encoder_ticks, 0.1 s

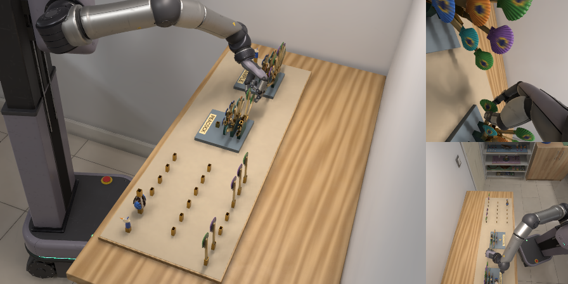R joints 109 1 37 67 -94 -72 77, 609 -102 88, -18 -47 -86, 93 -38 2, 5, tips 14 26 104, 14 50 106, 6 38 53, -9 35 49. Torso joints 767. Base. Camera 447 -1345 1015, 3 74 -67, 100 1 6
3293,2056,2470,2807,983,1227,2923,5,14,26,104,14,50,106,6,38,53,-9,35,49,767,0,0,2048

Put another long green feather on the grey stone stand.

3295,2041,2480,2782,998,1214,2903,11,14,23,104,13,56,106,6,37,58,-9,34,53,767,0,0,2048
